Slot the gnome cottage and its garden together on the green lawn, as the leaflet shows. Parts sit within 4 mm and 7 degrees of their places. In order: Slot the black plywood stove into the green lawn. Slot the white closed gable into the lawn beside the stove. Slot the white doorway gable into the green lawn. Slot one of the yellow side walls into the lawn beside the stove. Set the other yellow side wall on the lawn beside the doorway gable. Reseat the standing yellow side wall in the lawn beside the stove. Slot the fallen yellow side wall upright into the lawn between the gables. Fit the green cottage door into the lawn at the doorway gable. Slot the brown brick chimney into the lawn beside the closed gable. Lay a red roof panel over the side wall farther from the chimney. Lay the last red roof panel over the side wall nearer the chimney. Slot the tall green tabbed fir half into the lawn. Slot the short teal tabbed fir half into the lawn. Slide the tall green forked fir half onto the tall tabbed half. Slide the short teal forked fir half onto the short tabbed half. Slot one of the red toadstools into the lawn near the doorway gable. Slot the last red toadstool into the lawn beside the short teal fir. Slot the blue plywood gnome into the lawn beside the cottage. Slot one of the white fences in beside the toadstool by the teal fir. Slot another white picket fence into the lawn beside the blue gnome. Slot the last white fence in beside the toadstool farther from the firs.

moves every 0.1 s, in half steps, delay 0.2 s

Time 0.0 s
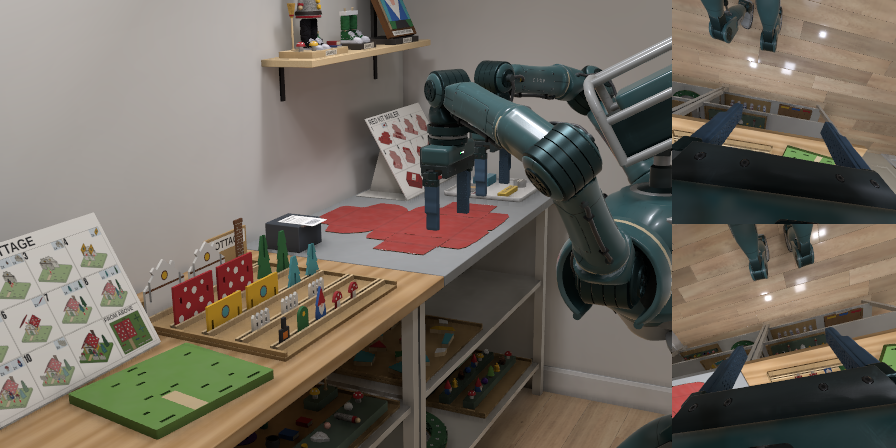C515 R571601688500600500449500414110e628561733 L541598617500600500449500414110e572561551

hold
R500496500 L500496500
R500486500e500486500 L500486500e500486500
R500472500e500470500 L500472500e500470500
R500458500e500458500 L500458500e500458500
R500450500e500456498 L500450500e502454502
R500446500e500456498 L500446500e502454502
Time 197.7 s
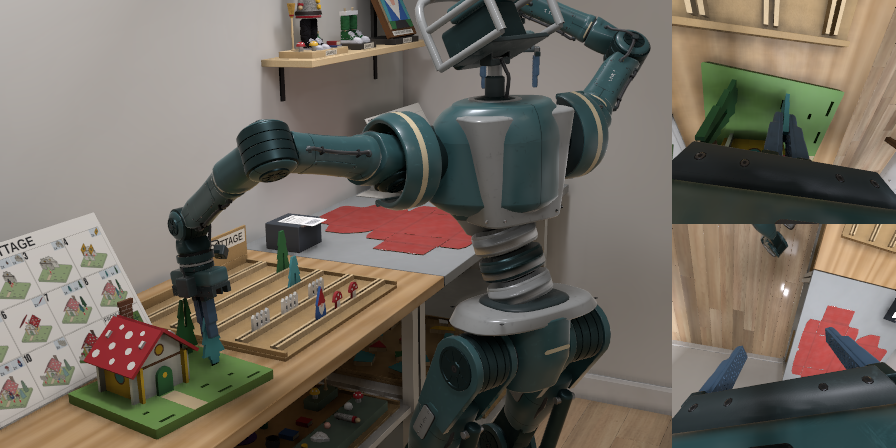C515 R598566799500600501400499507110e659545774 L432659646512599491579485441006e468564605

L499502504
L497502506
L495500505
hold
L498500500503500505500
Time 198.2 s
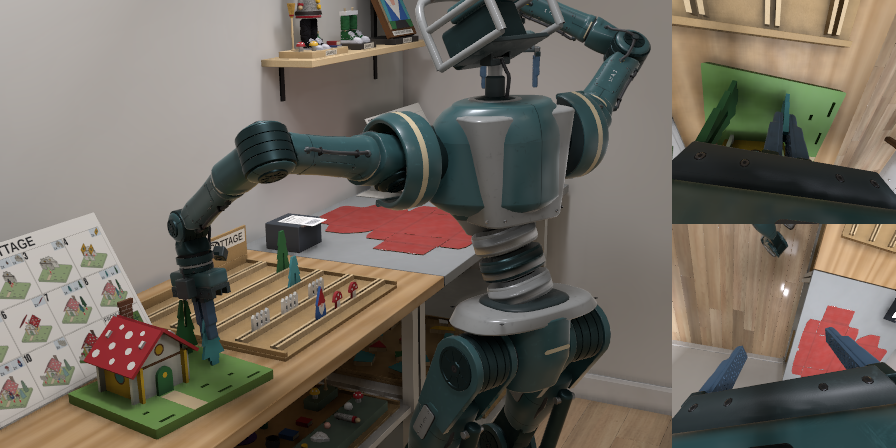C515 R598566799500600501400499507110e659545774 L432659646513599490579484441006e467565606

L498502498506500509500
L502504498508500512500
L504506499510500512500
L505510497511500514500
L505510495512500512500
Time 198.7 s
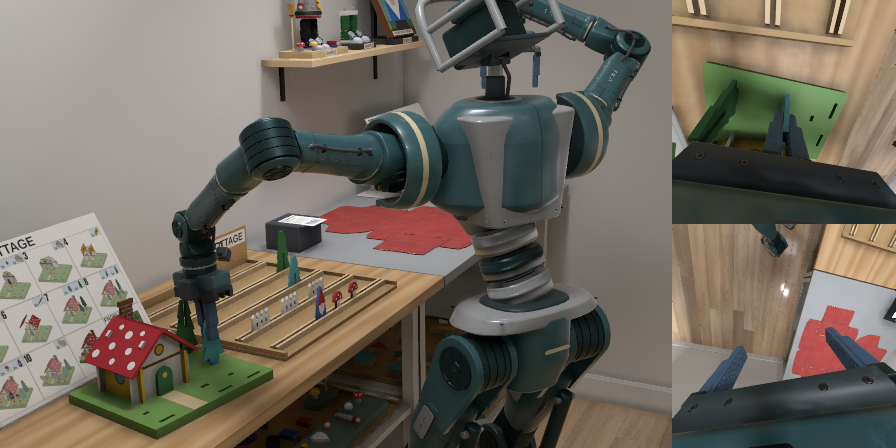C515 R598566799499600501400499507110e659545774 L432660646506600494580492440006e470563604

L503506496507500507500
hold
hold
L500502500500500500510
L500502500500500500508
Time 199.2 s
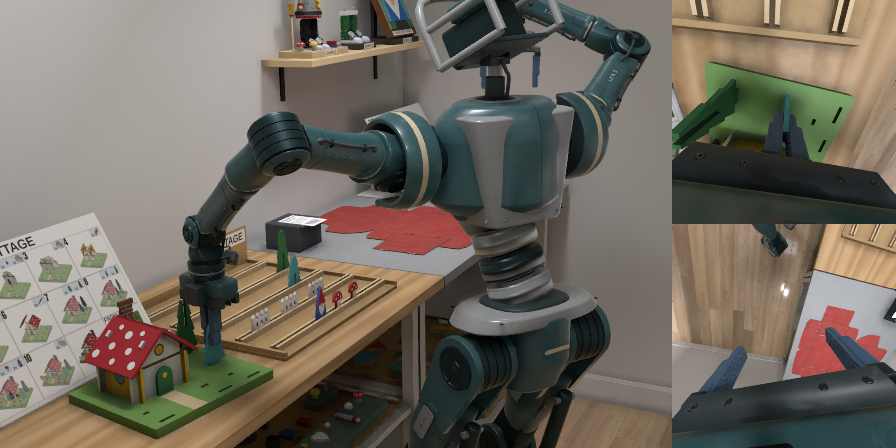C515 R598566799500600501400499507110e659545774 L433661645500600500580500440006e473561602

hold
hold
L500494500
L500466500
L502438500
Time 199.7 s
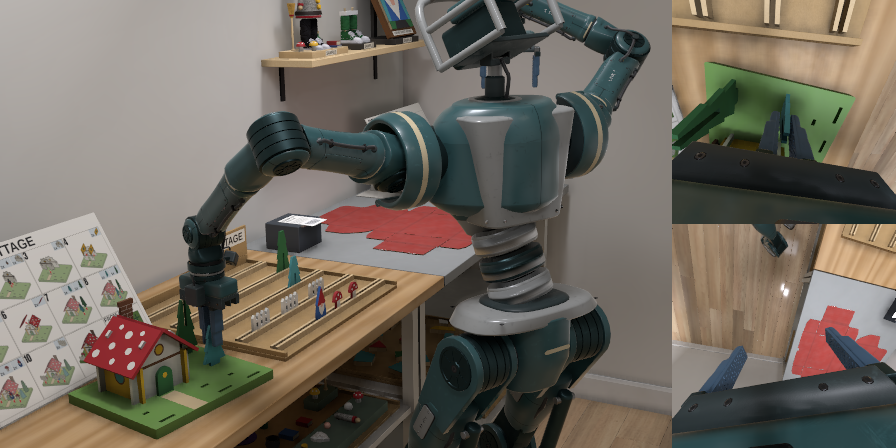C515 R598566799500600501400499507110e659545774 L433661645500600500580500440014e473561602

L502430509e530484483
L504440523500500500511
L506456554502498498500
L510472583
L514480605505498497500
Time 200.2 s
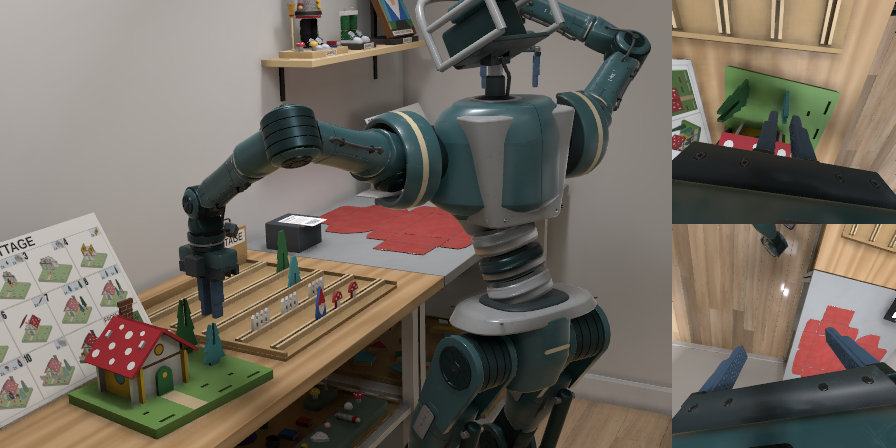C515 R598566799500600501400499507110e660545774 L434646650500600500580500441025e477558600

L517486611505496497500
L517490611507496495500
L516492615507496495500
L514494615507496497500
L516496615507496497500
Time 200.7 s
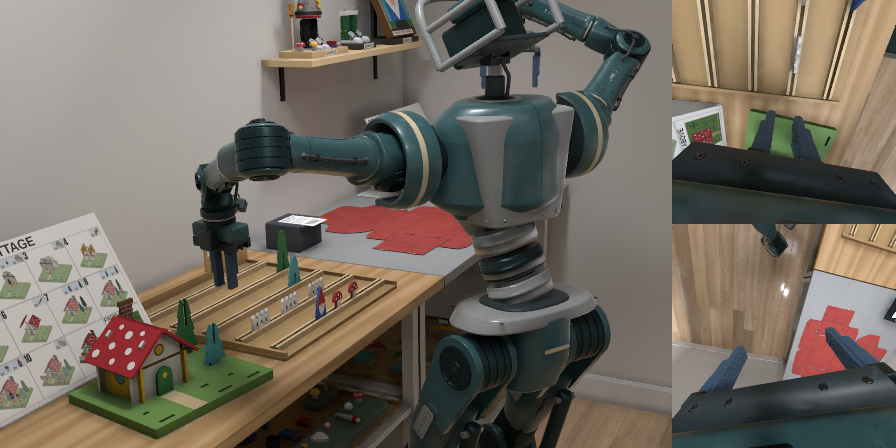C515 R598566799500600501400500507110e660545774 L438642678504600505582500443025e462567609

L517496611507496495500
L517496613507496495500
L517498613507496497500
L517500613507496497500
L516502615507496497500
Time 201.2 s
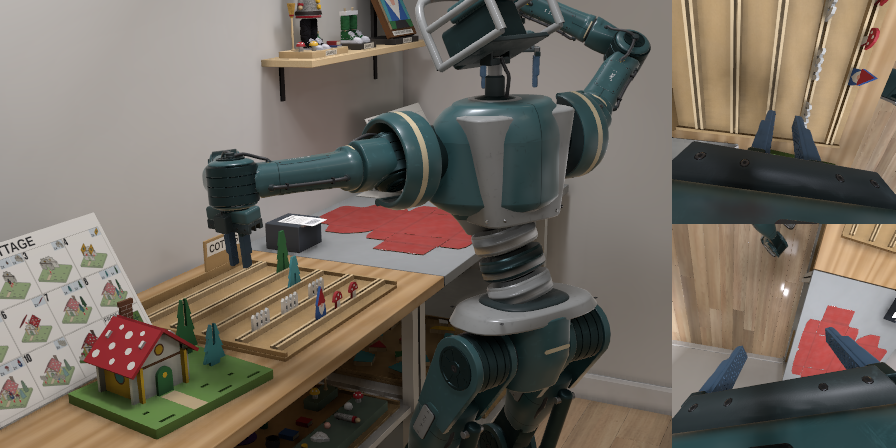C515 R598566799500600501400499507110e660545774 L442642708507599510584500446025e448585629

L517502613507498497500e478548602
L517502613507498497500
L517502611507496495500
L517506611507496495500
L517508613507496497500
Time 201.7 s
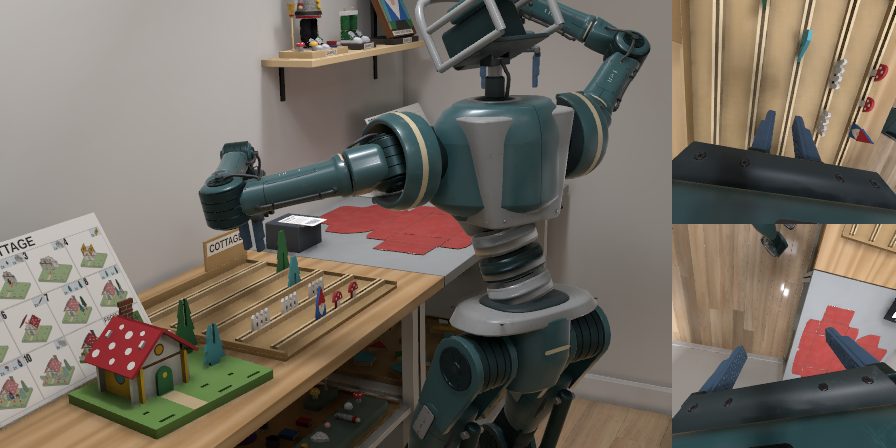C515 R598566799500600501400499507110e659545774 L446642738510598516586499449025e443598655

L517510613507496497500
L517512611507496497500
L516516607507498497500
L515522599504498499500
L513528572
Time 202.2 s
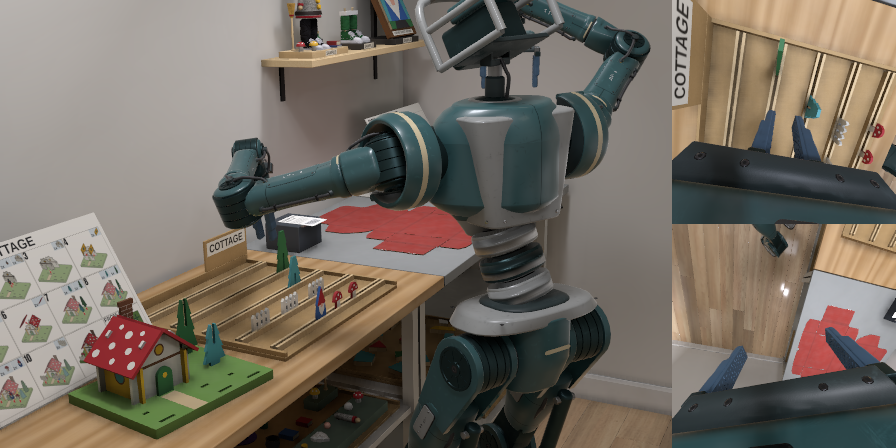C515 R598566799500600501400500507110e659545774 L450645767514597521587498451025e448603682

L510532543
L502522519
L499510504502500500500
hold
hold
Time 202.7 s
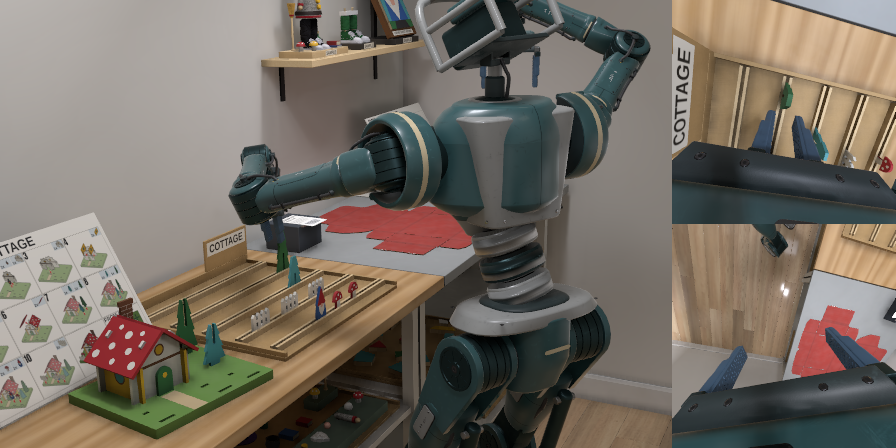C515 R598566799500600501400500507110e659545774 L452651778513597522588499452025e452605692

L503522505
L506544511502500500500
L506550511
L504540509
L503530507
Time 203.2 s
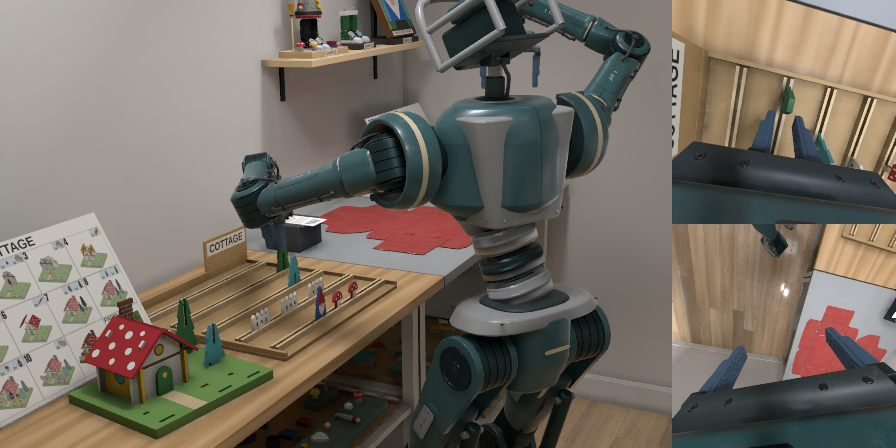C515 R598566799500600501400499507110e659545774 L453657779513596523588499452025e453607692

L503520505
hold
hold
L500500500500500500475
hold
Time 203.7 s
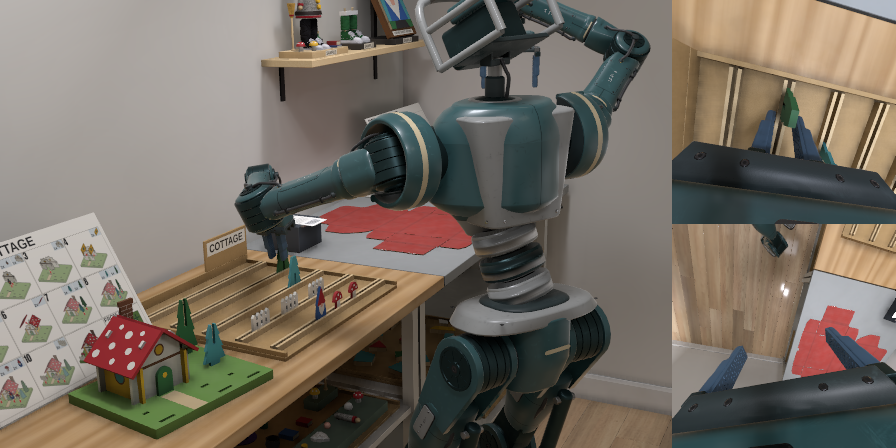C515 R598566799500600501400499507110e659545774 L454662780513596523588499452025e455609694

hold
hold
hold
hold
L500496500
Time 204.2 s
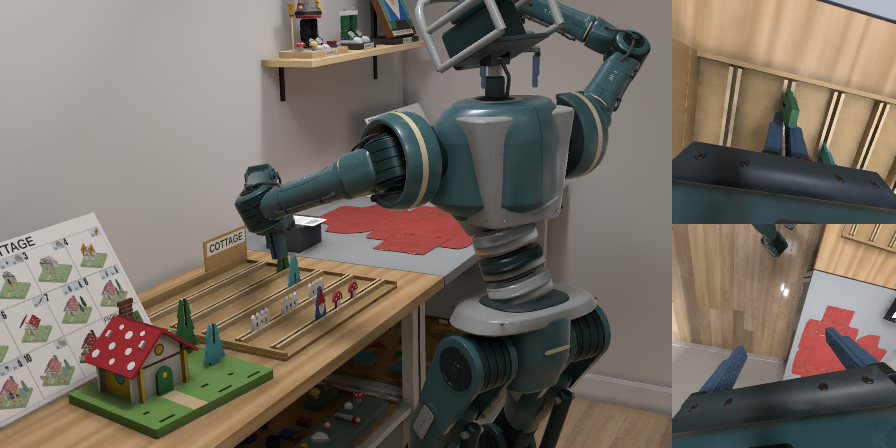C515 R598566799500600501400499507110e659545774 L454662780513597523588499452005e455609694

L500476498
L498454491500498500500
L488446465498494500500
L478448435496486497500
L472454411494476497500
L470460401494468499500
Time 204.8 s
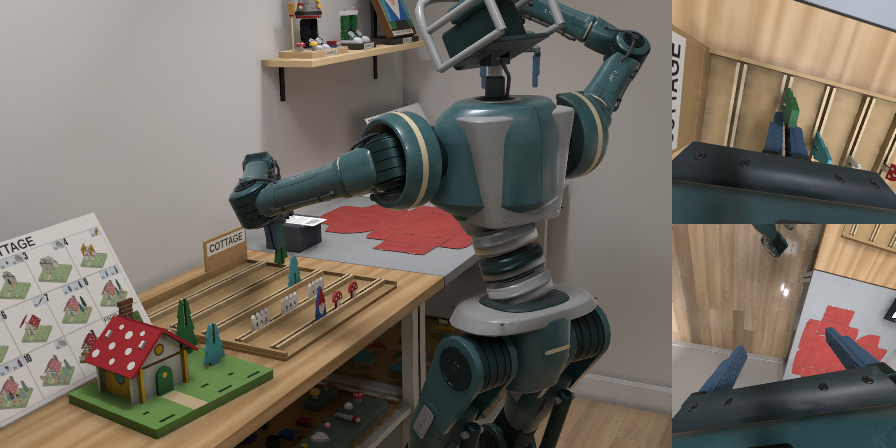C515 R598566799499600500400499507110e659545774 L451652773512597523590499456005e450606687

L469462396492462498500
L467464396490460498500
L469466396491460496500
L468470394491460496500
L470470394492462498500
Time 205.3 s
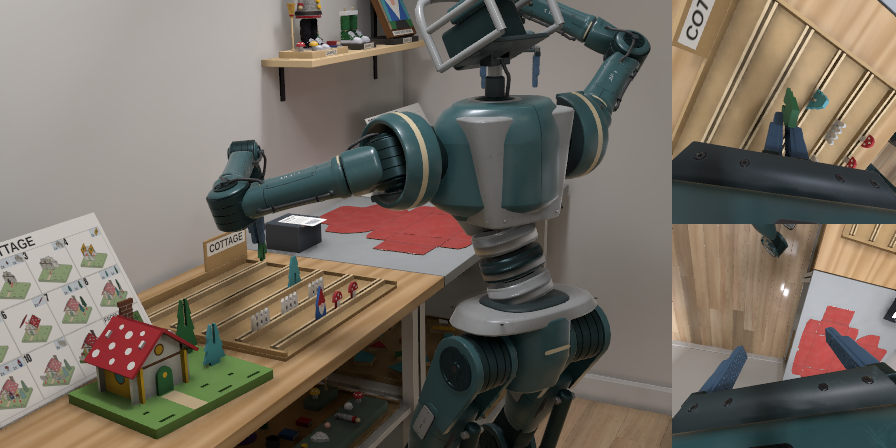C515 R598566799499600500400499507110e659545774 L444642747506598519599496488005e444600663

L469470396492462498500
L467472396492460498500
L467472396491460496500
L470474394491462496500
L470474394490462498500
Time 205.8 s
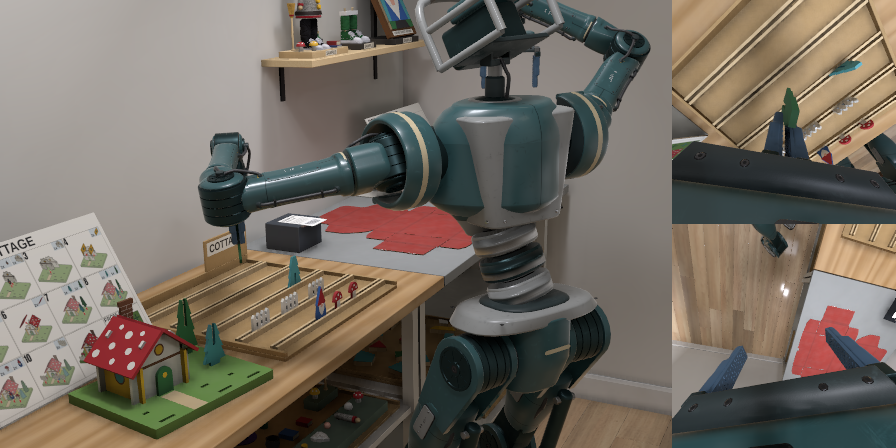C515 R598566799499600500400499507110e659545774 L436634719502599514597495524005e445590638

L468476392492460498500
L468476394492460498500
L468478392492460498500
L470480392490460498500
L470482392490462498500e548458444
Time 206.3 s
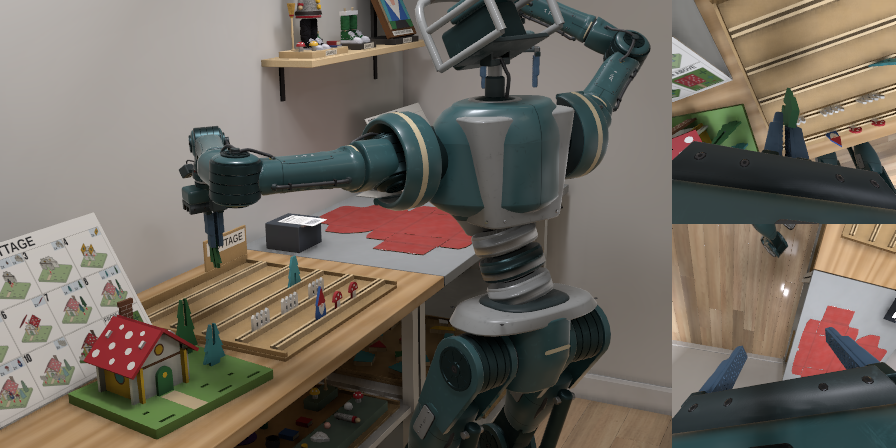C515 R598566799500600500400499507110e659545774 L428628692500600508583496556005e455576618

L468484392492462498500e548462450
L468488392494468499500e547468456
L470496401494476499500
L480512427496486499500
L488526459
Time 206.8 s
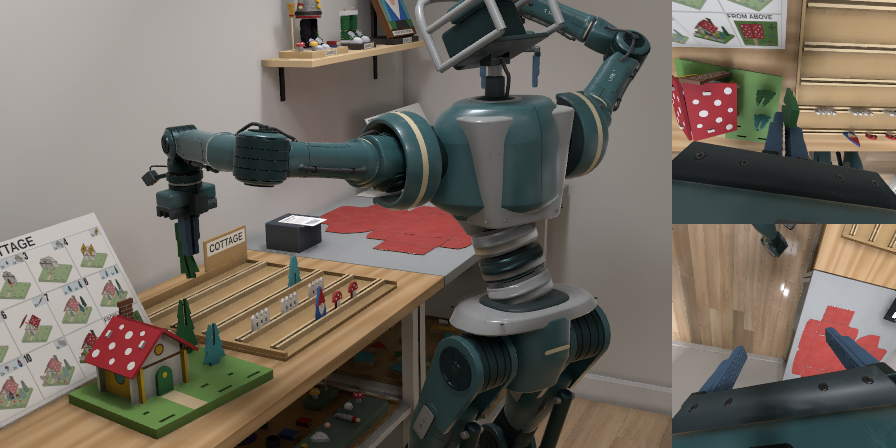C515 R598566799499600501400499507110e659545774 L420624664500600502562499579005e467566605

L495520483
hold
hold
hold
L500512500
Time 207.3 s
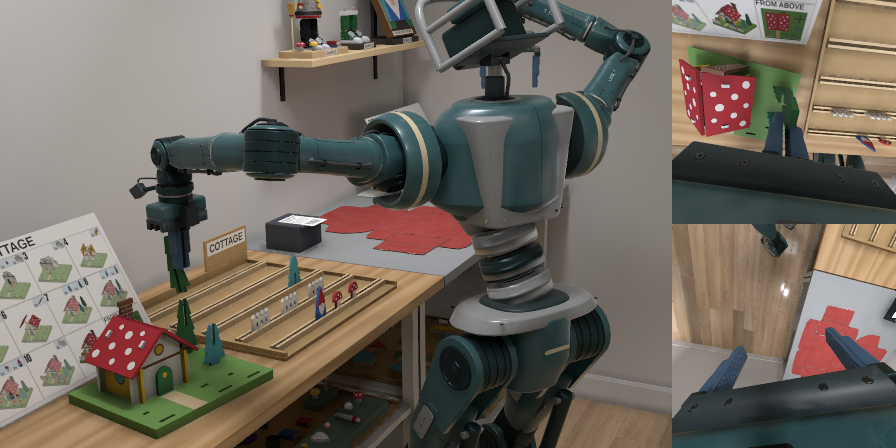C515 R598566799500600501400499507110e659545774 L419628658500600501560499580005e469564603

L500520500
L500518500
L500508500
L502504498
L505502497
L505500497
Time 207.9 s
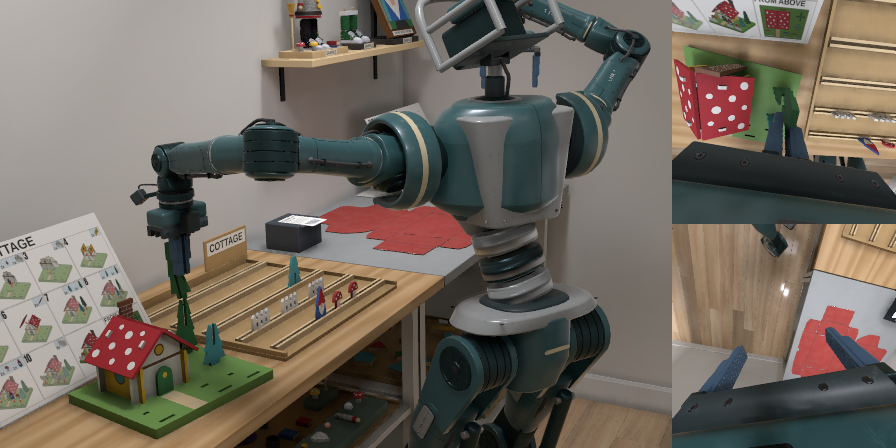C515 R598566799500600501400499507110e659545774 L419631658500600501560499580005e469565604

L507500497
L507504497505498507500
L507506495511498514500
L507508493516500521500
L507512493516502521500
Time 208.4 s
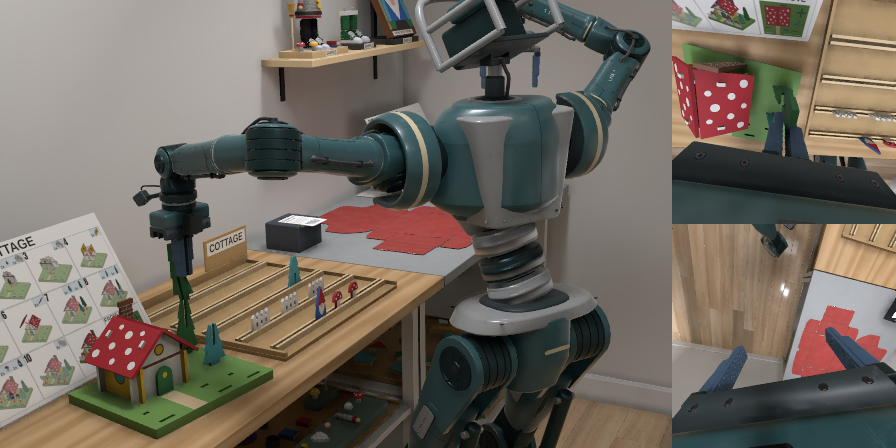C515 R598566799500600500400500507110e659545774 L420632657497600503559500581005e473563601

L505510497511500514500
hold
hold
hold
L502518498513500498500
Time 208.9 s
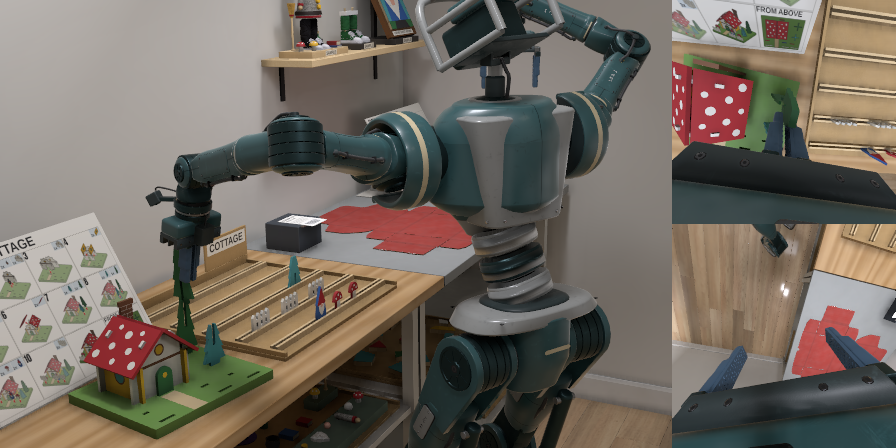C515 R598566799500600501400500507110e659545774 L421633656484598512559500581005e480561597

L504538499527500497500e520520483
L504548499531498490500e516534481
L502544500527500485500e502534490
L502536502519500485500
L500526502512500492500
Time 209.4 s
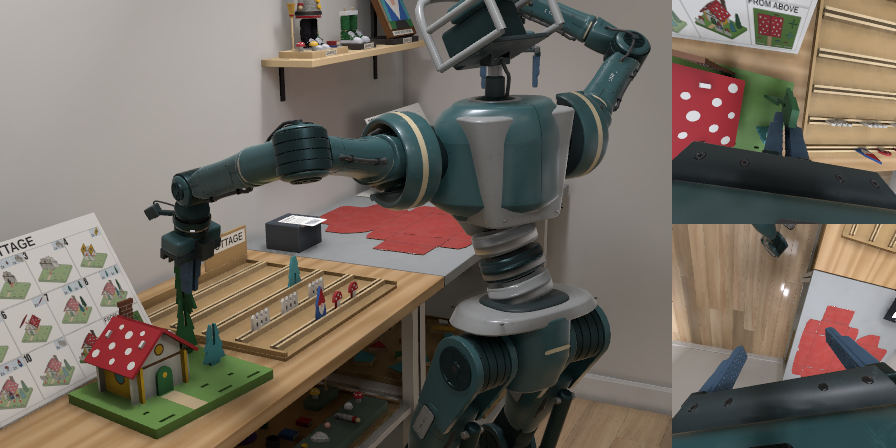C515 R598566799499600501400499507110e660545774 L422641656489595529558483580005e482567594

L502518500
L500512500
L500506500
hold
hold
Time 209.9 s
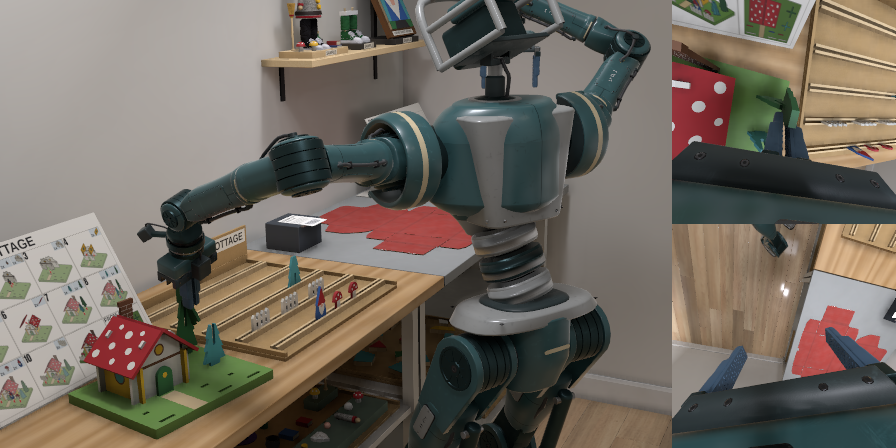C515 R598566799499600501400499507110e660545774 L422646656493593536557474578005e481568594

L500502500
L500498500
L498498498
L497500495
L495502493
L493502493
L493500493
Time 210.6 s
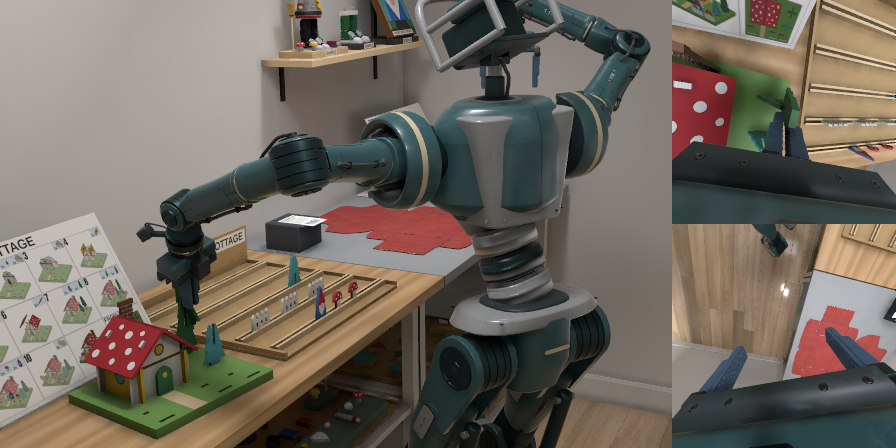C515 R598566799500600500400499507110e659545774 L422646656494593536557474578005e481568594

L495500495
L498502498493500505500
L502506502486500509500
L503508505479500516500
L505508505478500518500
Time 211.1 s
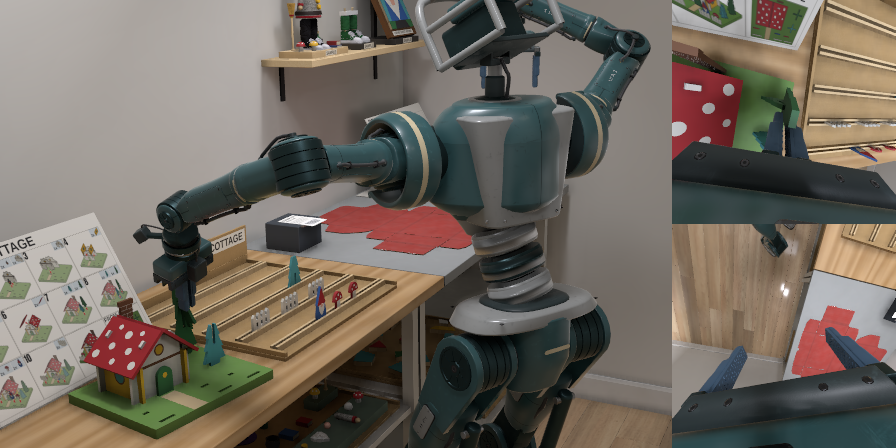C515 R598566799500600501400499507110e659545774 L421646654492594533558478578005e481567595

L504504503486500511500
hold
hold
hold
L500516500495500505500
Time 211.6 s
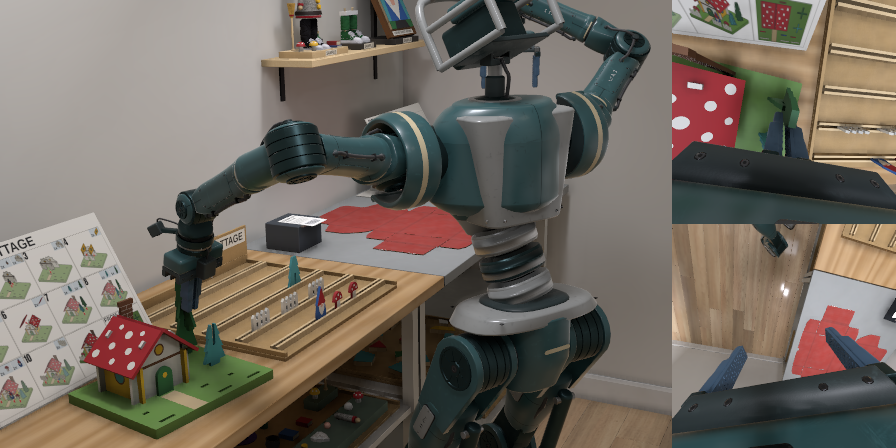C515 R598566799500600501400500507110e659545774 L421647655483596521559493580005e479564596

L500532500490500508500
L500546500491500506500
L500548500e480514510
L500540500
L500528500
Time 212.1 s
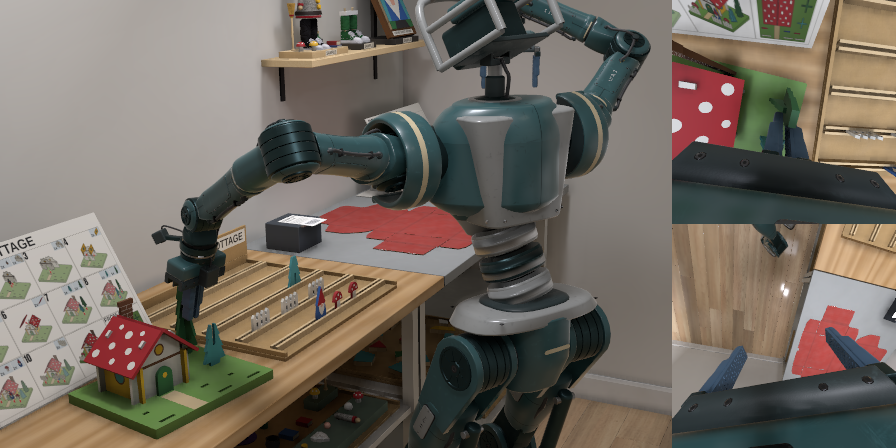C515 R598566799500600501400499507110e660545774 L421654655479597516559500581005e475564599

L500516500
L500508500500500500510
L500502500500500500509
hold
hold
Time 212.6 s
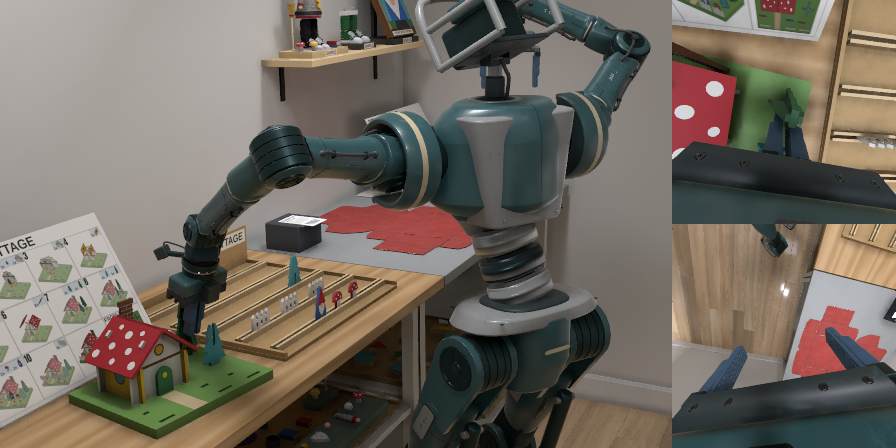C515 R598566799499600501400499507110e659545774 L421660655479596516559500581011e474566600

L500494498
L507466495
L514434491
L523418496500504500500
L526422511500508500511
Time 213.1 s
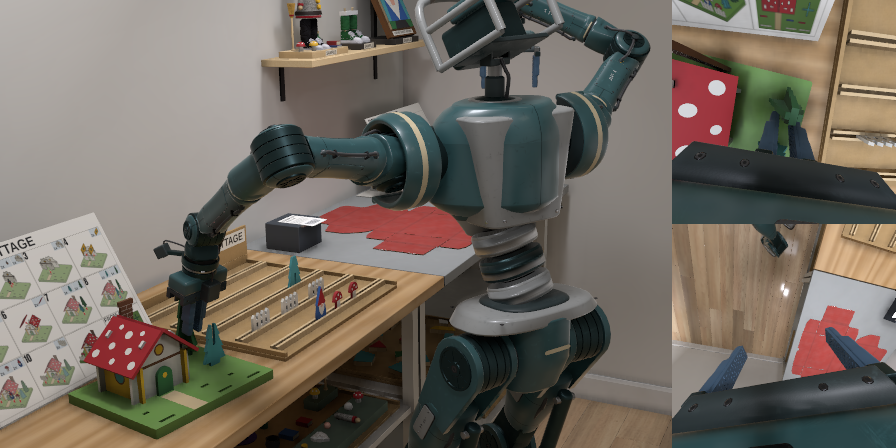C515 R598566799500600501400500507110e659545774 L422655654479597516559500581014e478563598

L532438543500518500500e516498491
L537458570500528500500e489508504
L536474586500536500500e466514516
L535486590500540498500
L535494590500540498500
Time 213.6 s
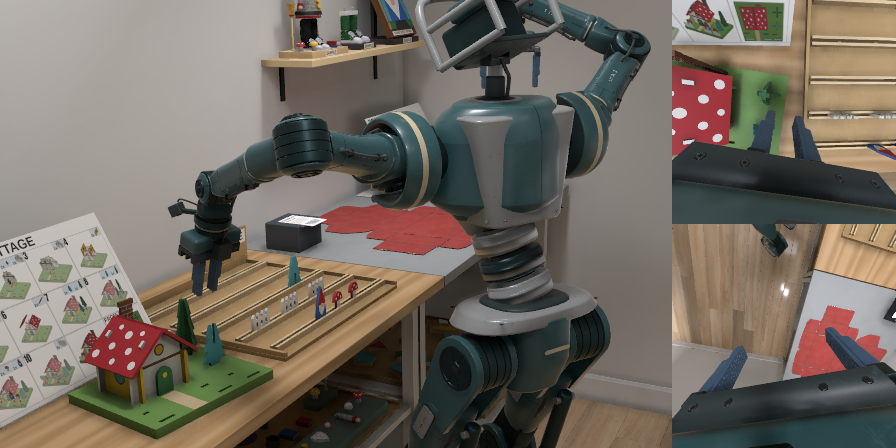C515 R598566799500600501400500507110e659545774 L430639664481596518571500571025e480562597

L536498588500540500500
L534502588500540500500
L532504588500540500500
L531506590502540500500
L531508590502540500500
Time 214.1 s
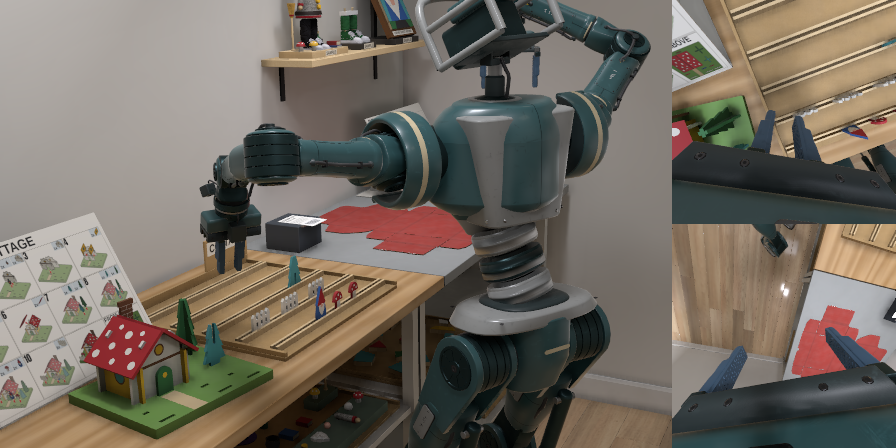C515 R598566799500600501400499507110e660545774 L438638685489597523590500544025e468567604

L532510588500540498500
L530512585500538500500
L530514587500538500500
L532516588500540500500
L530516585500540500500
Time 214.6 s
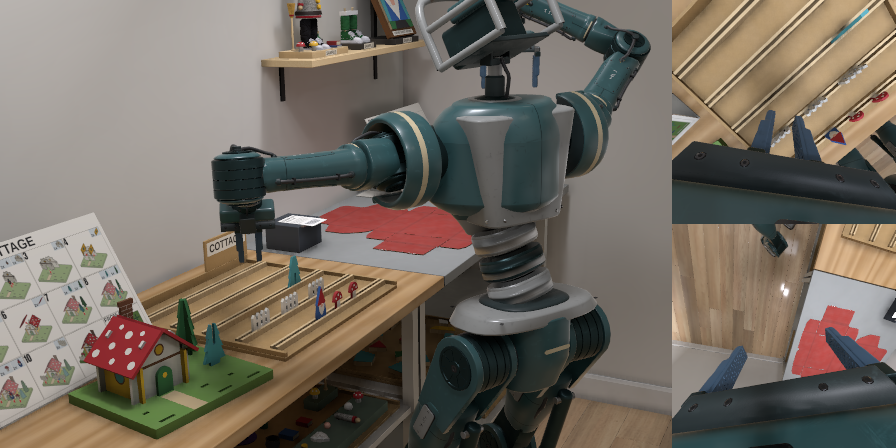C515 R598566799500600501400499507110e660545774 L447641711499597526600500506025e450582625

L530518585502540500500
L530520585502540500500
L530524585500538500500e484536591
L530530587500534500500
L530534585500530500500
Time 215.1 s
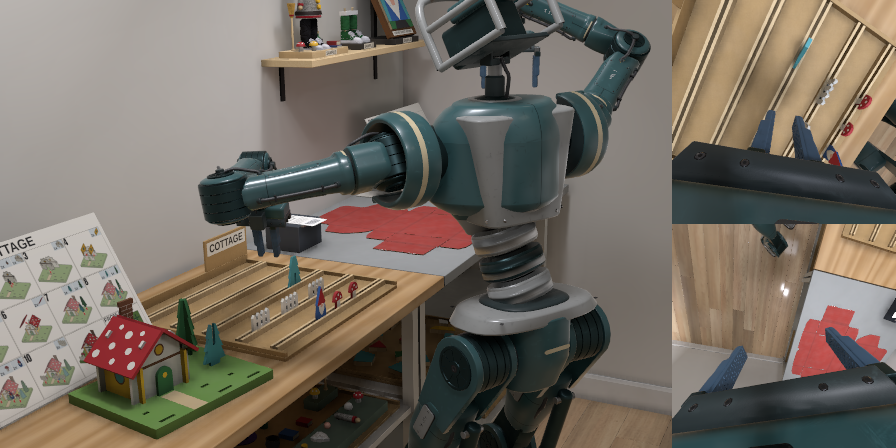C515 R598566799500600501400499507110e660545774 L455646733508597524595499469025e444594648

L526540566500520500500
L514540542502510500500
L507526518
L503510505
hold
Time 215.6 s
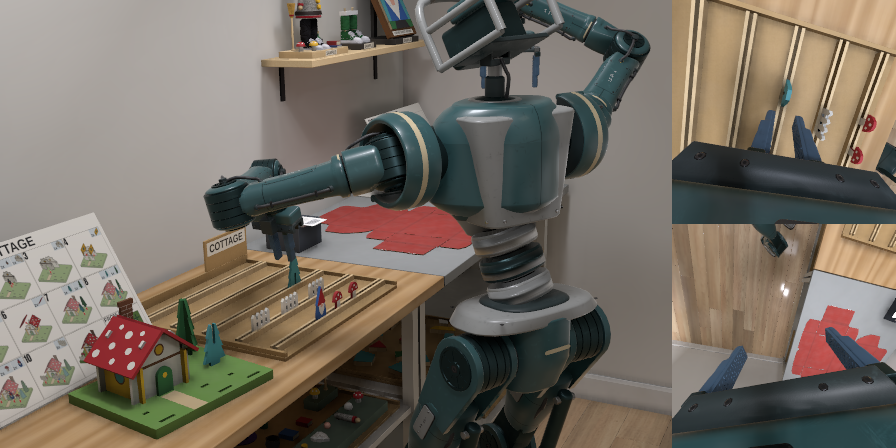C515 R598566799500600501400499507110e659545774 L461655750513597522588499452025e444601664

hold
L501520504
L504538509
L506544509
L504538509
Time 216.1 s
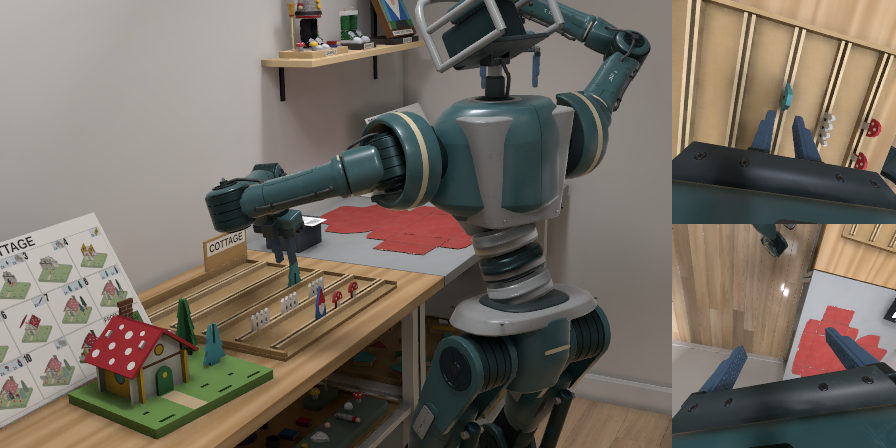C515 R598566799500600501400499507110e659545774 L461658751513597522588499452025e445603665

L503528507
L503518505
L502508502
hold
hold
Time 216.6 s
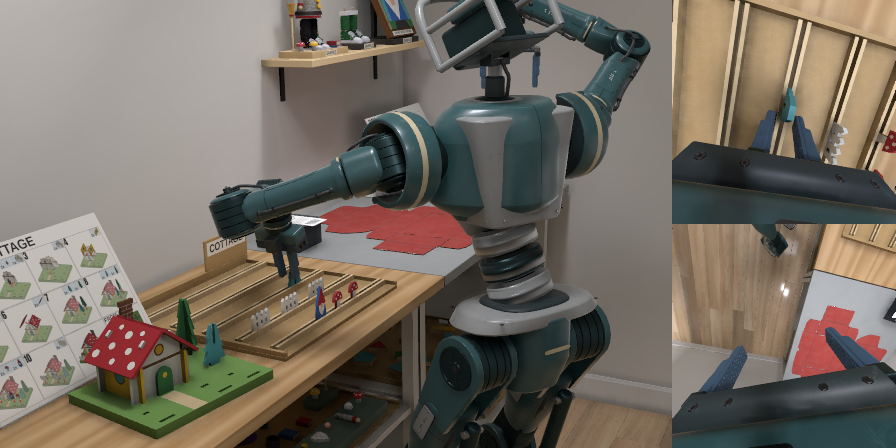C515 R598566799500600501400499507110e659545774 L462666753513597522588499452025e446605667

L500500500500500502475
hold
L500500500500500500500
hold
L500500500
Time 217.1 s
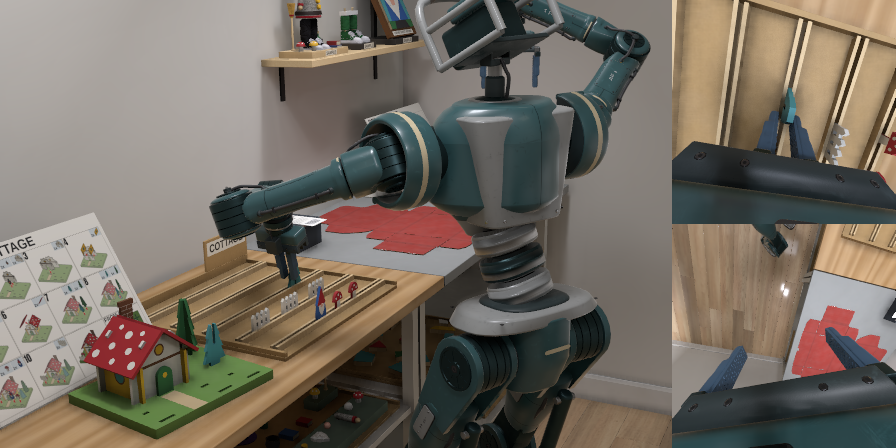C515 R598566799500600501400499507110e659545774 L462666753512597522588500452012e446605667

hold
L500496500
L498474498500498500500
L497450493500496500500
L490442480496484499500
L480448466494472499500
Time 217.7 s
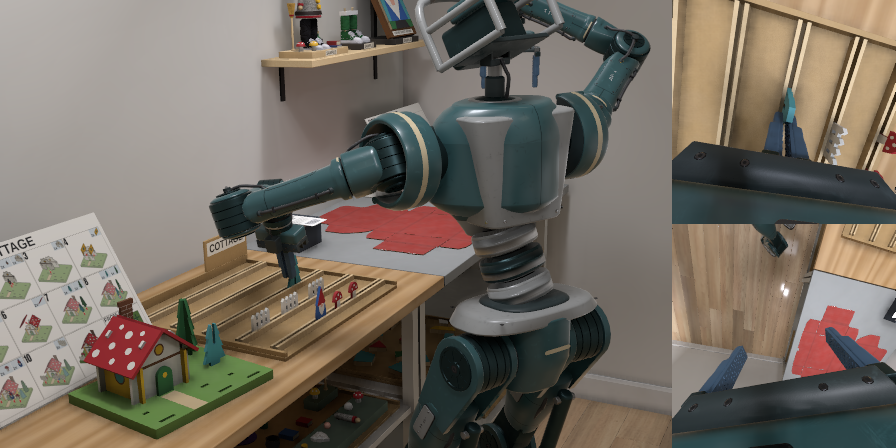C515 R598566799500600500400500507110e659545774 L462663752513597522588499453006e445604666

L474460456492464498500
L472468454492462498500
L475474452492462498500
L475476450492462498500
L473478450492462498500
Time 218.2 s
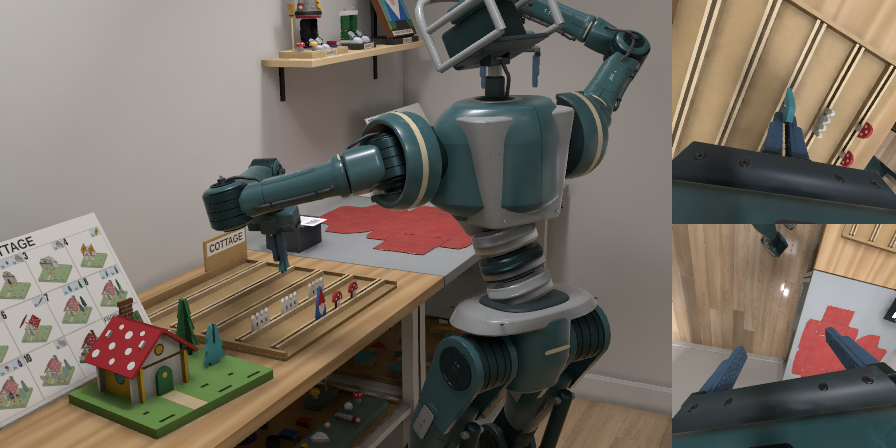C515 R598566799500600500400499507110e659545774 L456651743508598520598497478006e443598657

L473478452492462498500
L471480450492462498500
L471482448492462498500
L473482448492462498500
L473482450492462498500
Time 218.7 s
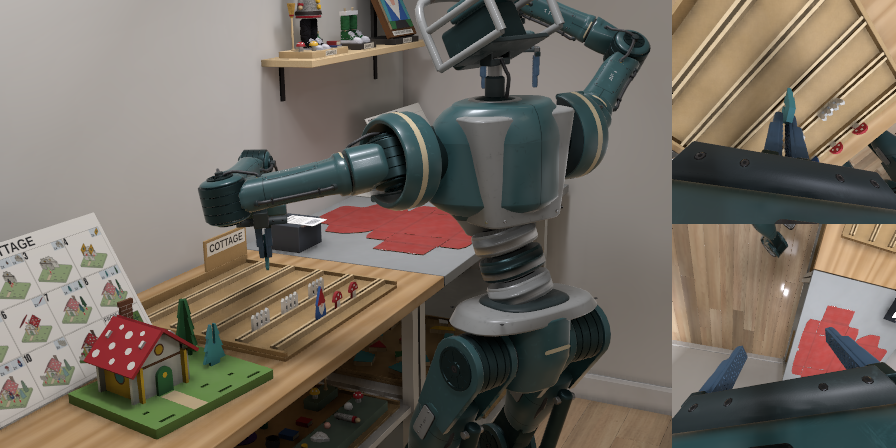C515 R598566799500600500400499507110e659545774 L450645729503599515599495514006e444592645

L473482450492462498500
L473482448492462498500
L472480446492468498500
L472480446494474499500
L481488464496484499500
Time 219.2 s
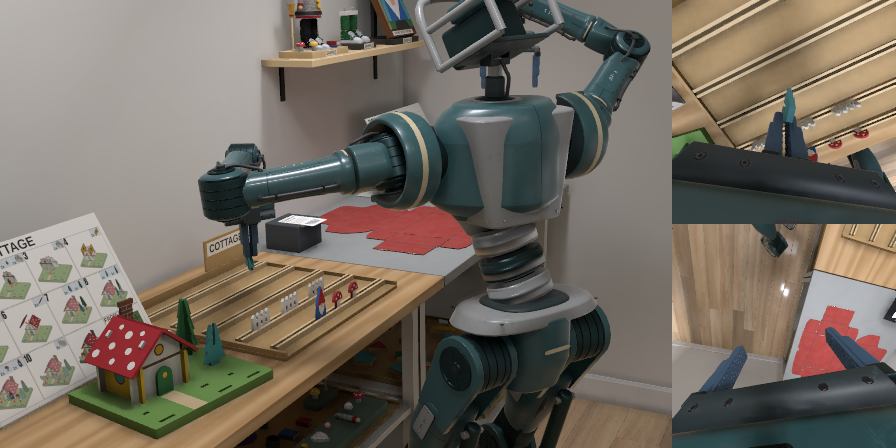C515 R598566799500600500400499507110e659545774 L443640716500600509588496546006e446587635

L492496486
hold
hold
B499500500
B493504500
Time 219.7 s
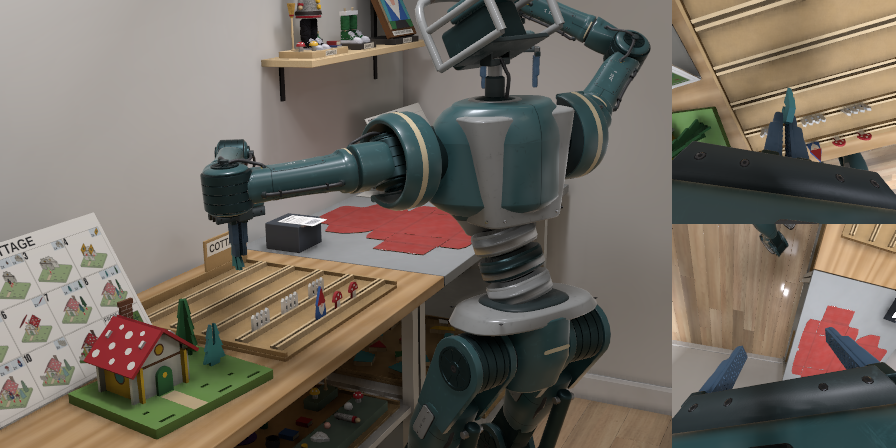C515 R598566799500600500400499507110e659545774 L440638710500600507584496555006e447585632

B482510500
B469518500
B459524500
B450528500
B446530499
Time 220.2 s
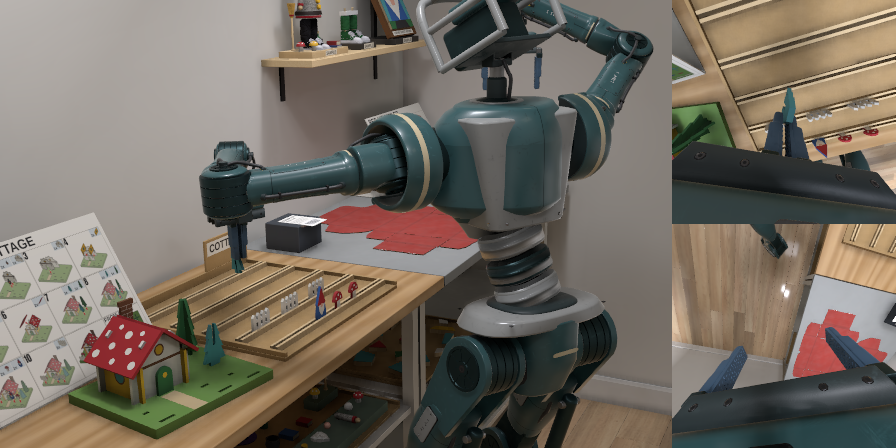C515 R598566790500600500400500507110e660545761 L440638700500600506584497555006e447585619

B445531499
B449529500
B455526500
B464520500
B476514500
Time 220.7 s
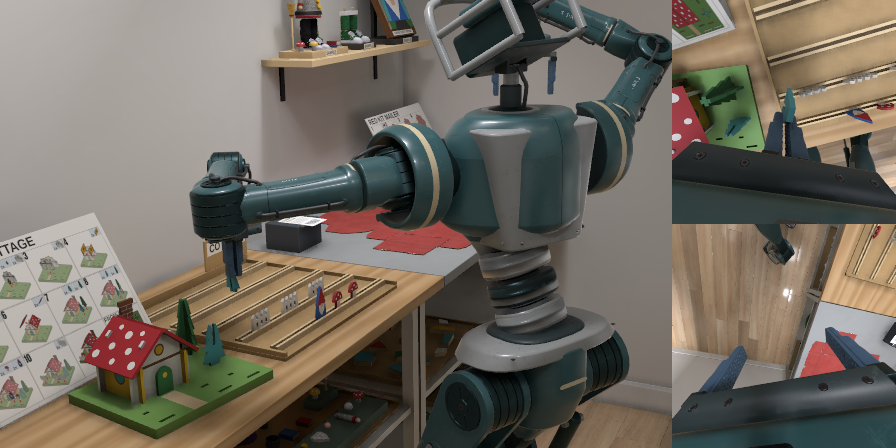C515 R600566758500600501400500507110e661545730 L441638668500600507584496555006e448585588

B489506500
hold
hold
hold
hold
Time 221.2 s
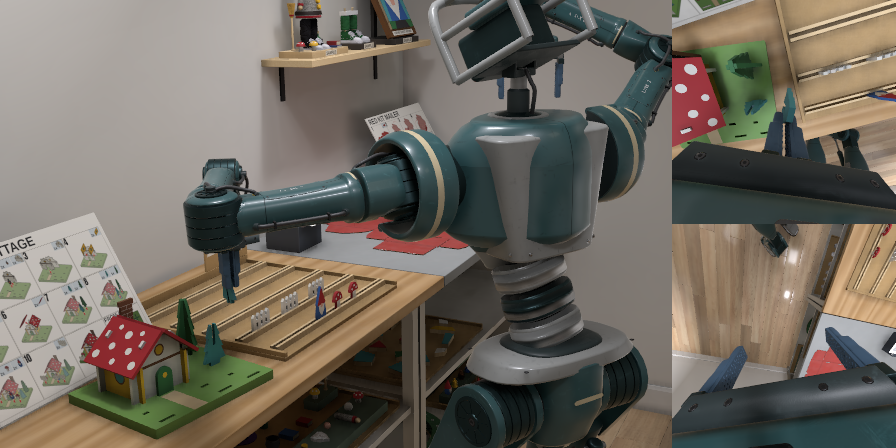C515 R600566748500600501400499507110e661545723 L441638658500600507584496555006e449585581

hold
hold
L492490486498490500500
L486482469496480499500
L479482459494472499500
